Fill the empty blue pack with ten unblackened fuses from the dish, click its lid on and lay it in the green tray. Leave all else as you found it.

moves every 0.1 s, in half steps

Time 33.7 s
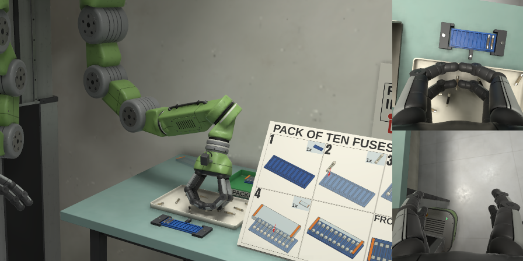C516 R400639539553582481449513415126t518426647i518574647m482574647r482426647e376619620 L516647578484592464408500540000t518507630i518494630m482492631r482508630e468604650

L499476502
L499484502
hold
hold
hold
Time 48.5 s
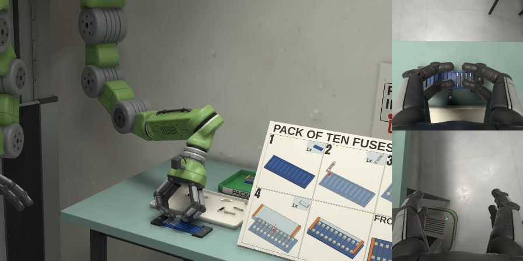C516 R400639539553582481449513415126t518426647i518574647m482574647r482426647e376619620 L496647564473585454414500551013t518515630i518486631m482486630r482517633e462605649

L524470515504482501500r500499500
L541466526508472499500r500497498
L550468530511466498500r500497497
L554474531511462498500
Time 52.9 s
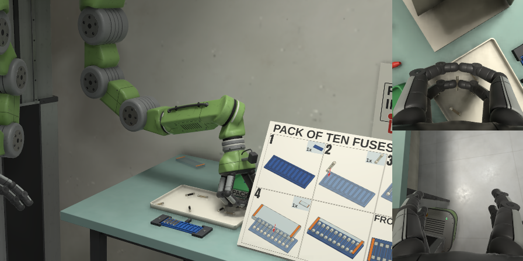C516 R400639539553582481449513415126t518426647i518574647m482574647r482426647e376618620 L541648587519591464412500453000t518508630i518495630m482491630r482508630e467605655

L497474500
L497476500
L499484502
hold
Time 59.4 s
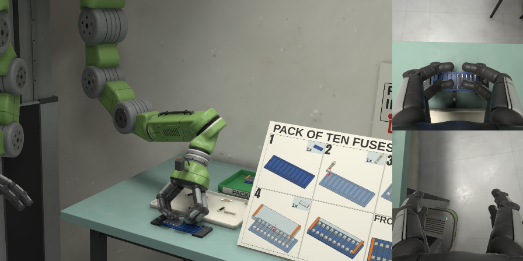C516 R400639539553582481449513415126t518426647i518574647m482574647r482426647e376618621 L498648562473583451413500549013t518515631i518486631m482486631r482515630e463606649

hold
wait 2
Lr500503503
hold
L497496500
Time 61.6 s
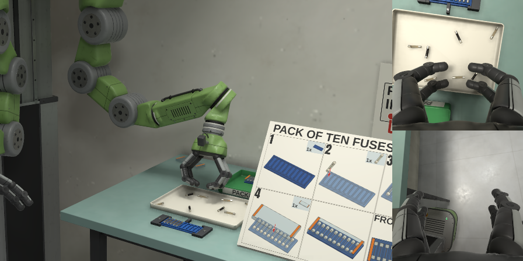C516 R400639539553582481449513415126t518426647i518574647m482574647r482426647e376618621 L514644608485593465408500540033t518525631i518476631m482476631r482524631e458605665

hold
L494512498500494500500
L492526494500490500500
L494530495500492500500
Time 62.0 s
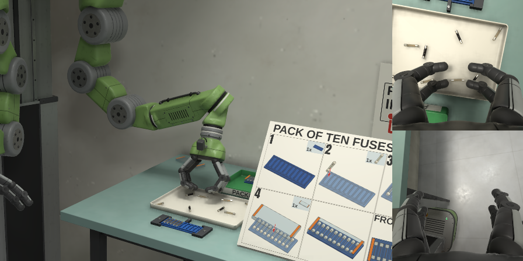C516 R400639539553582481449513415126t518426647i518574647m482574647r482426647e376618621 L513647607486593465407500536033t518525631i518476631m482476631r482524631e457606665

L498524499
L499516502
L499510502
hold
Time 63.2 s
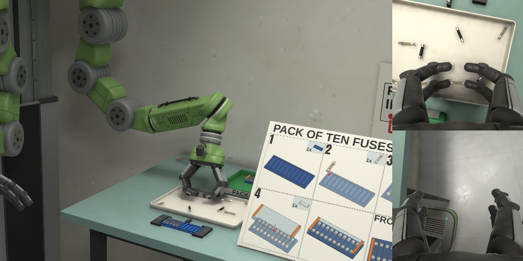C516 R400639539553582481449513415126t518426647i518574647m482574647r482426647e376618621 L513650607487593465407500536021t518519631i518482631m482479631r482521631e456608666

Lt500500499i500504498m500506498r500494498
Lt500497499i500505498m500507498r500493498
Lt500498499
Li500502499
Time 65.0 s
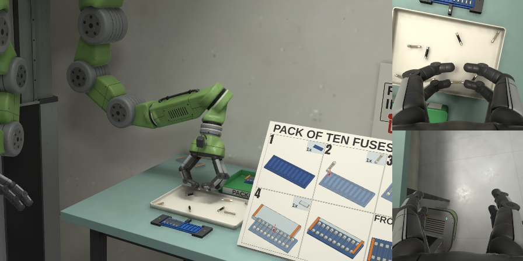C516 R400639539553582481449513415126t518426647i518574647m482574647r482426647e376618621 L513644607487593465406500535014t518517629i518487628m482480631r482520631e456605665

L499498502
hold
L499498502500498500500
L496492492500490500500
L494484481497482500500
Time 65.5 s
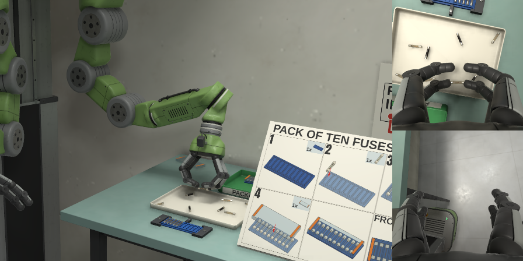C516 R400639539553582481449513415126t518426647i518574647m482574647r482426647e376618621 L513644606487593465406500533014t518517629i518487628m482480631r482520631e456605665

Re500498500 L491478468497472500500e492506497
L489476462497466500500
L490480457499462502500
L490484457498460503500
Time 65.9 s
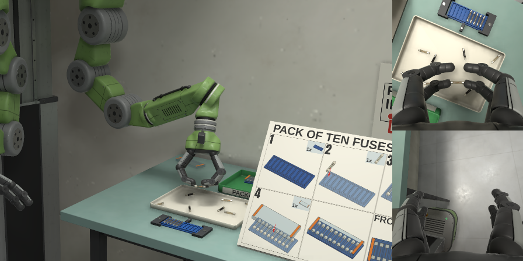C516 R400639539553582481449513415126t518426647i518574647m482574647r482426647e376617621 L512640599495592461401499511014t518517629i518487628m482480631r482520631e454606664

L490488457498460503500
L490490457496460502500
L491492458496460502500
Re499510492 L491494458498458503500
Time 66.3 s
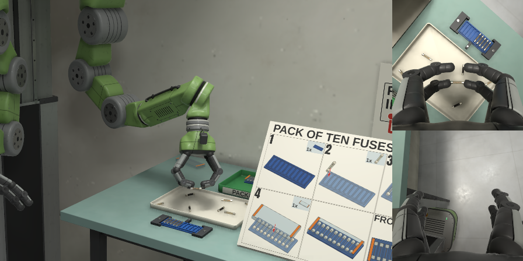C516 R400639539553582481449513415126t518426647i518574647m482574647r482426647e376617621 L510638590504591460402497482014t518517629i518487628m482480631r482520631e452605663

L491496458498458503500
L491498458498460503500
L491500458498460503500
L491500458498460503500
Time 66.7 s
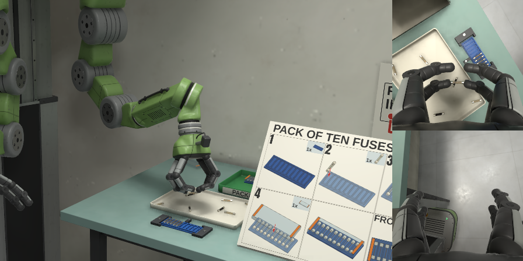C516 R400639539553582481449513415126t518426647i518574647m482574647r482426647e376618621 L509637582512591461410494457014t518517629i518487628m482480631r482520631e452605659

L491504458498460503500
L493504460499460502500
L491508458497460500500
L491512458497460500500
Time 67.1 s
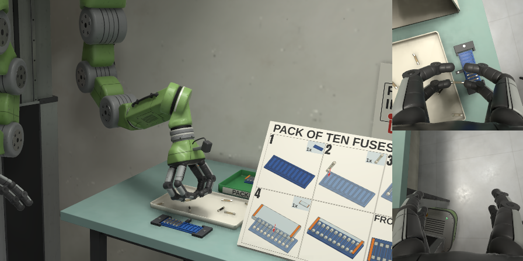C516 R400639539553582481449513415126t518426647i518574647m482574647r482426647e376618621 L508639572522591466428492431014t518517629i518487628m482480631r482520631e452603654

L492516461498462503500
L495516464499466502500
L496518469497472500500
L494516478498478499500
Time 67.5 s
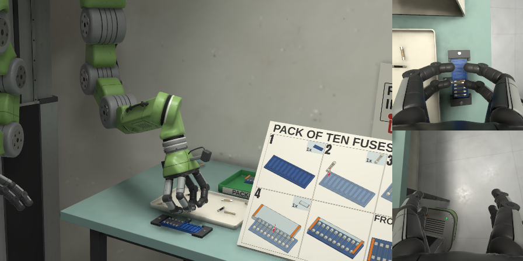C516 R400639539553582481449513415126t518426647i518574647m482574647r482426647e376618621 L507642565528592471446490417014t518517629i518487628m482480631r482520631e453602648

L496508489498488499500
hold
hold
hold
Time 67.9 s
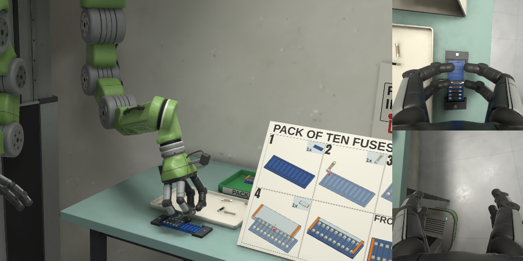C516 R400639539553582481449513415126t518426647i518574647m482574647r482426647e376618621 L507644563531591473452490413014t518517629i518487628m482480631r482520631e452602647

hold
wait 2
L500512500500504500500
L501522498500508500500
L501524498
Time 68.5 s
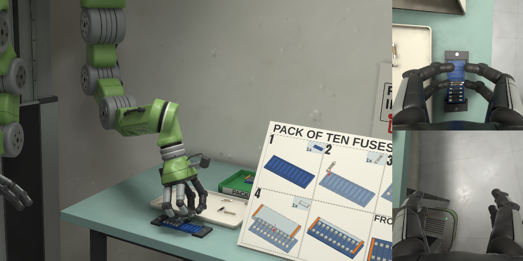C516 R400639539553582481449513415126t518426647i518574647m482574647r482426647e376618621 L507646562530591472450490414014t518517629i518487628m482480631r482520631e452603647

L500518500
L499512502
L499506504
L501502506
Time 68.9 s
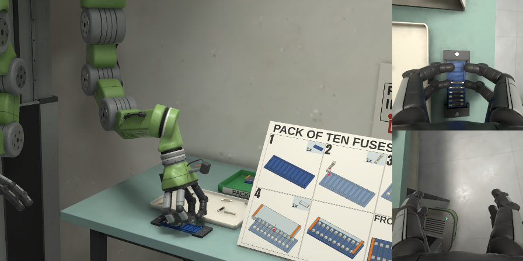C516 R400639539553582481449513415126t518426647i518574647m482574647r482426647e376618621 L507649562529591472449490415014t518517629i518487628m482480631r482520631e452604647

L502502507
L502504504509500494500
L499504502517500490500
L497502500514500491500t500502501i500497501m500503499r500496498
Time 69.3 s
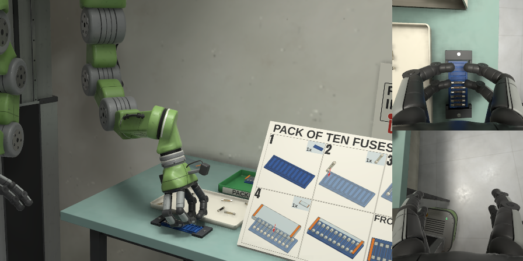C516 R400639539553582481449513415126t518426647i518574647m482574647r482426647e376618621 L507650563532592477449496414014t518517629i518487628m482481630r482521631e452603645

Lt500505502i500492502m500498500r500500499
Lt500507502i500489502m500495500r500504500
L500500503500500500500m500494500
Lt500503500r500505500
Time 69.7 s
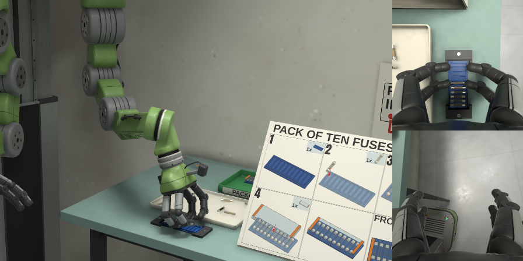C516 R400639539553582481449513415126t518426647i518574647m482574647r482426647e376618621 L507650563534592480449500414029t518523631i518478630m482478630r482522630e452603644

Lm500495501
Lm500498501r500504501
Lm500499500
hold
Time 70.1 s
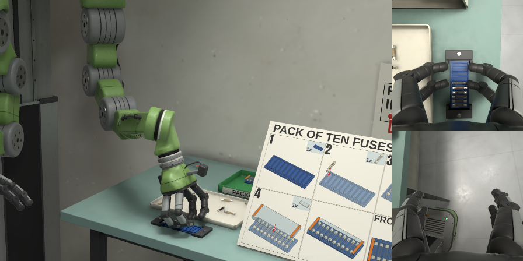C516 R400639539553582481449513415126t518426647i518574647m482574647r482426647e376618621 L507650563534592480449500414032t518525631i518476630m482475631r482525630e452603644

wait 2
L499490502m500501500
L502480504500502500500t500497500i500502500m500503500r500499501
L524472518500508500500t500495500i500505500m500508500r500492500
Re500498500 L549470537500516500500m500510500r500488500e518504516
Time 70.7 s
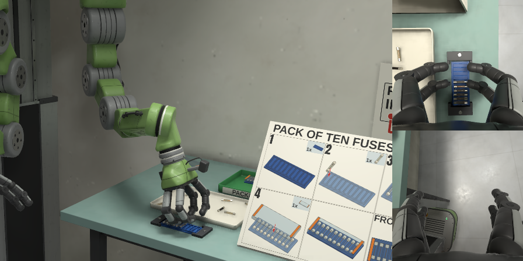C516 R400639539553582481449514415126t518426647i518574647m482574647r482426647e376618621 L509647564533592479447500415028t518522631i518478630m482477631r482524631e453602645

L571468551500522500500t500497500i500505500m500505500r500495500
L581474559500526500500t500498500i500505500m500505500r500495500
L581484559498524499500t500498500i500505500r500497500
L575498554498522499500t500497500
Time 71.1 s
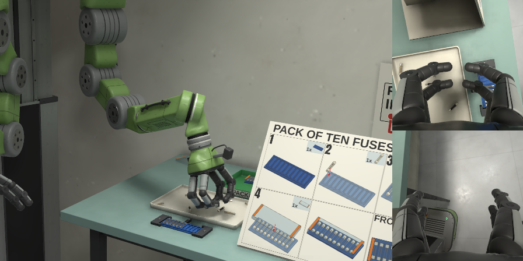C516 R400639539553582481449514415126t518426647i518574647m482574647r482426647e376618621 L523642573530592474435500424020t518519631i518483630m482484631r482517631e459602649

L559508545498518499500t500496500
L543510533500512497500t500499499i500502499m500503499r500497499
L522508517501506498500t500498498i500505498m500505497r500494497
L508502506t500501500i500501500m500501500r500499500
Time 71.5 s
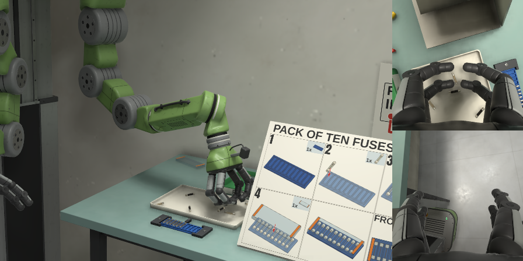C516 R400639539553582481449513415126t518426647i518574647m482574647r482426647e376618621 L534644581527591470426500432013t518516630i518487630m482487630r482513630e462603652

Lt500499501i500499501m500498501r500502501
hold
hold
Lt500499500r500501500
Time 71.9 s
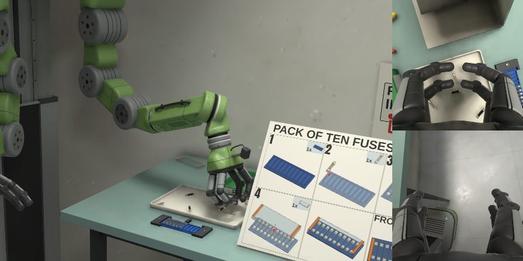C516 R400639539553582481449513415126t518426647i518574647m482574647r482426647e376618621 L534644581527591470426500432013t518515631i518486630m482486631r482514631e463603652

L499500502
L503512502500494500500
L506524505500488500500
L505528504500490500500
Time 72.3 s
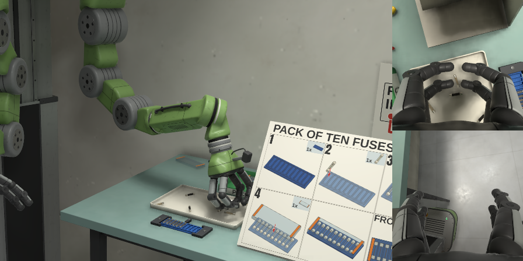C516 R400639539553582481449513415126t518426647i518574647m482574647r482426647e376618621 L535647582529592472430500429012t518514630i518486630m482486631r482514631e463603652

L500524503
L499518502
L499514502
hold
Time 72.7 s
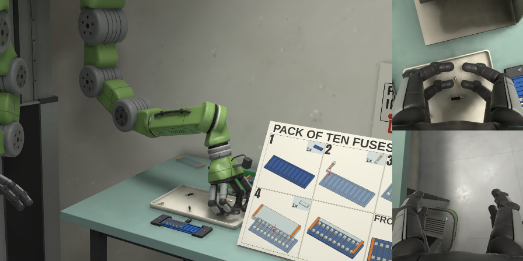C516 R400639539553582481449513415126t518426647i518574647m482574647r482426647e376618621 L536650581529591472430500428012t518514630i518486630m482486630r482514630e462605652

hold
Lt500497500i500503500m500502500r500498500
Lt500495500i500505500m500505500r500495500
Lt500495500
Lt500496500i500505500m500504500
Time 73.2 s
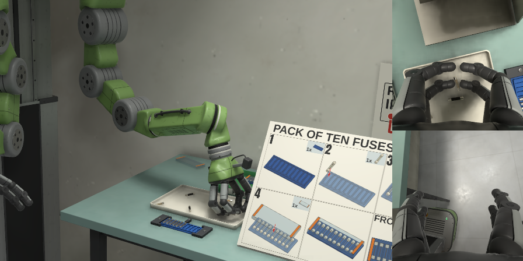C516 R400639539553582481449513415126t518426647i518574647m482574647r482426647e376618621 L536651581529592472430500428004t518510630i518490630m482489630r482511630e462605652

Lt500496500i500505500m500504500r500496500
Li500505500m500504500r500496500
Lt500496500m500504501r500496501
Lt500500499i500501499m500501500r500499500
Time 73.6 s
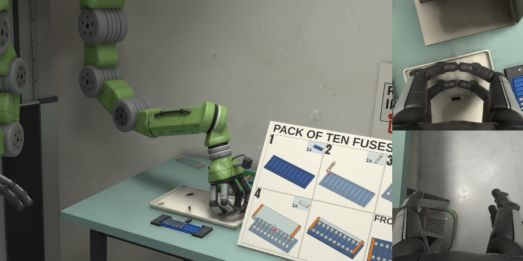C516 R400639539553582481449513415126t518426647i518574647m482574647r482426647e376618621 L536650581529591472430500428000t518507631i518494631m482491631r482509631e462605652

Lt500499498i500503497m500503498r500498498
L499496502
L499486502t500499499i500503498
L499478502m500502499
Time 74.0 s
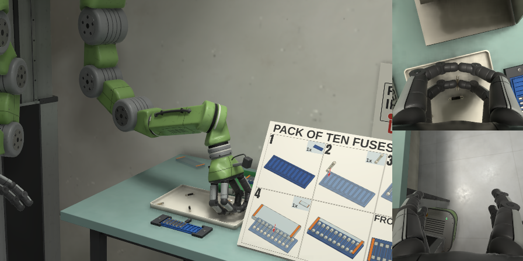C516 R400639539553582481449513415126t518426647i518574647m482574647r482426647e376618621 L536650582529592472430500428000t518507630i518494630m482492630r482509630e462604652

L499476502
L499474502
L499474502
L499484502
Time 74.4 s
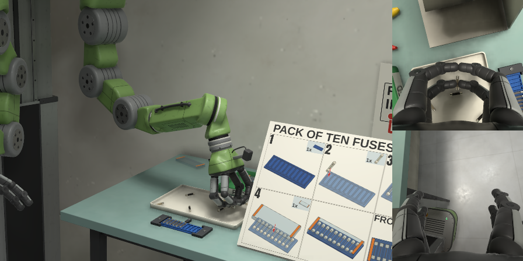C516 R400639539553582481449513415126t518426647i518574647m482574647r482426647e376618621 L536645582529591472430500428000t518507630i518494630m482492630r482509630e463603651

hold
hold
L489492494498508499500
L480484487497516500500
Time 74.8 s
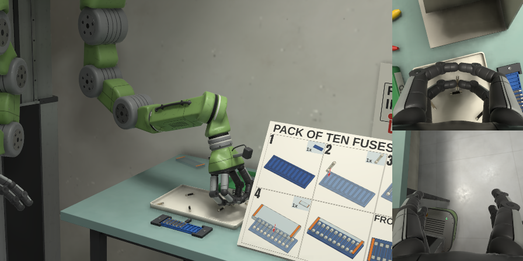C516 R400639539553582481449513415126t518426647i518574647m482574647r482426647e376618621 L535644581529591471429500429000t518507630i518494630m482492630r482509630e463603651

L469478481497526500500
L464478478497532500500
L461480473497538500500
L460482470496538502500
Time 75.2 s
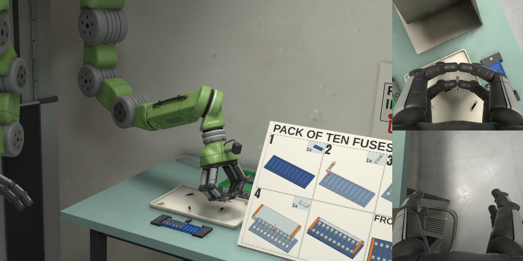C516 R400639539553582481449513415126t518426647i518574647m482574647r482426647e376618621 L528640576522591464416499446000t518507630i518494630m482492630r482509630e462602652

L463486469496538502500
L463490469494538501500
L463494469496540499500
Re500498500 L465496471496540499500e507504488
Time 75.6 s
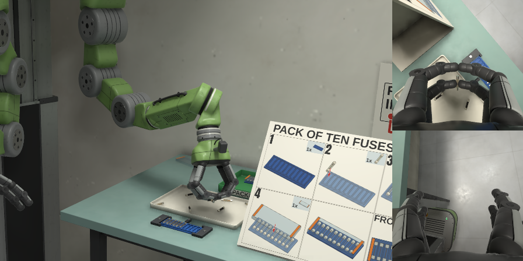C516 R400639539553582481449513415126t518426647i518574647m482574647r482426647e376618621 L521638570512590458405498468000t518507630i518494630m482492630r482509630e462601650

L465496471496540499500
L466496469494538501500
L466500469494538501500
L466502469494538501500
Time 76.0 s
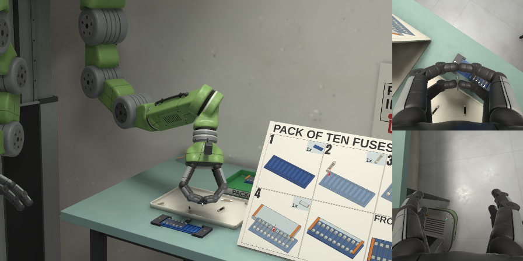C516 R400639539553582481449513415126t518426647i518574647m482574647r482426647e376618621 L513637563498588453400498499000t518507630i518494630m482492630r482509630e463601647

L465504471494538501500
L465506471493538500500
L467508470493538500500
L466514472492538501500
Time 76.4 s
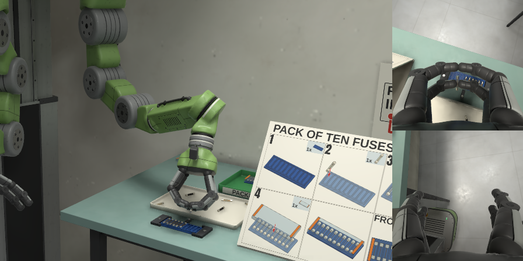C516 R400639539553582481449513415126t518426647i518574647m482574647r482426647e376618621 L506638557487587452403498523000t518507630i518494630m482492630r482509630e465600644

L468514473492536501500
L471518475492532501500
L476516479494526501500
L481514486494520501500
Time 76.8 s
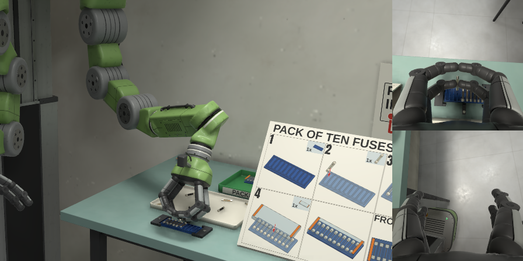C516 R400639539553582481449513415126t518426647i518574647m482574647r482426647e376618621 L499642551474584452412500548000t518507630i518494630m482492630r482509630e467600640

L490506493
hold
L499498502500500500500
hold
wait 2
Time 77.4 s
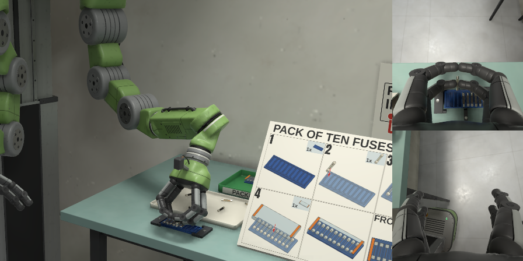C516 R400639539553582481449513415126t518426647i518574647m482574647r482426647e376618621 L498643550471583452414500552000t518507630i518494630m482492630r482509630e467600639

hold
L506506522
L514514541500502500500
L517516548
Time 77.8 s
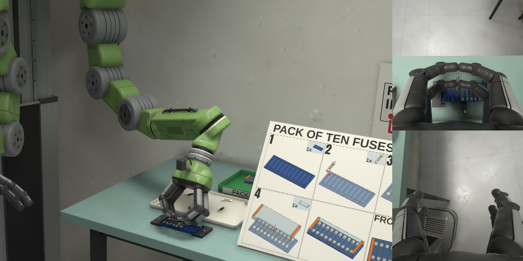C516 R400639539553582481449513415126t518426647i518574647m482574647r482426647e376618621 L500645555471583453415500552000t518507630i518494630m482492630r482509630e467601641

L514510538
L506512522
L501514508
L499512502
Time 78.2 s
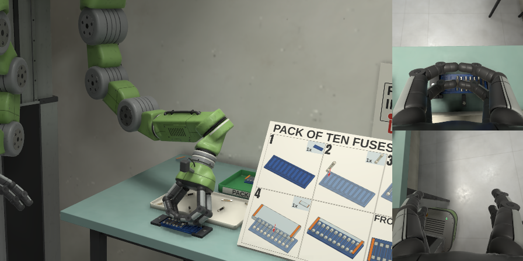C516 R400639539553582481449513415126t518426647i518574647m482574647r482426647e376618621 L501648558471583453415500553000t518507630i518494630m482492630r482509630e467603644

L500506500
L502502504
L503500510
L503500510
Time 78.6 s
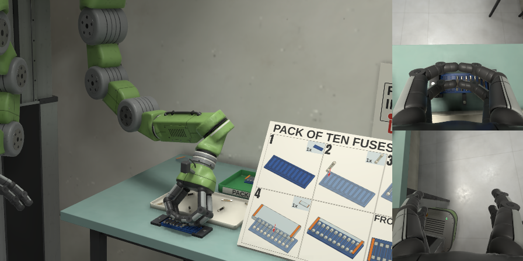C516 R400639539553582481449513415126t518426647i518574647m482574647r482426647e376618621 L502649559471583453415500552000t518507630i518494630m482492630r482509629e467603644

Li500502499
L500502503t500501500i500499500m500500499r500499500
Lt500505501i500495501m500497500r500503501
L499500502t500507501i500492501m500494501r500506502
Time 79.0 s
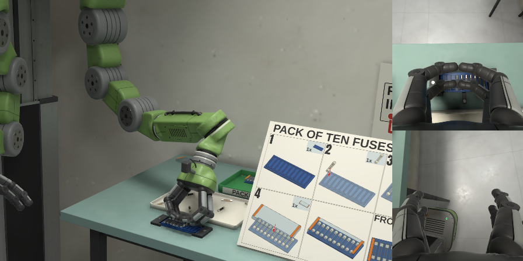C516 R400639539553582481449513415126t518426647i518574647m482574647r482426647e376618621 L502649560471583453415500552002t518510630i518492630m482490630r482509629e467603645

Lr500507502
Lt500503500i500495500r500507502
Lr500506502
Lm500499500
hold
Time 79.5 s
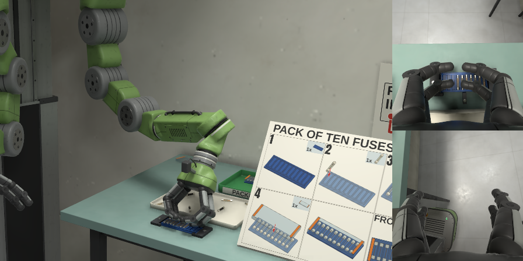C516 R400639539553582481449513415126t518426647i518574647m482574647r482426647e376618621 L502648560471583453415500553013t518514631i518486631m482486631r482514630e467603645

Lr500504502
hold
hold
Lr500503502
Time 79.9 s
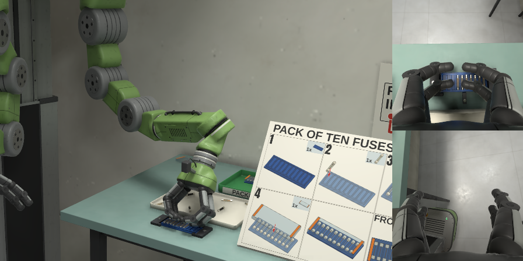C516 R400639539553582481449513415126t518426647i518574647m482574647r482426647e376618621 L502648560471583453415500553013t518514631i518485631m482485631r482515630e467603645

hold
hold
Lr500502503
hold
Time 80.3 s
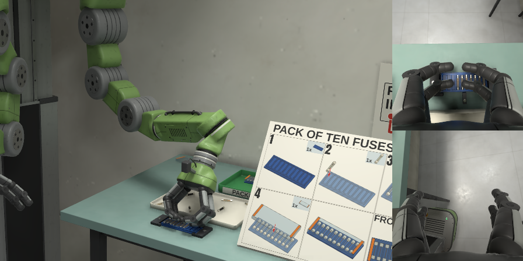C516 R400639539553582481449513415126t518426647i518574647m482574647r482426647e376618621 L502648560471583453415500553013t518514631i518485631m482485631r482515630e467603645

hold
hold
L497494500r500502502
L499484504t500503500i500497500m500497500r500505502
L512474524507496498500t500509500i500492500m500492500r500510501
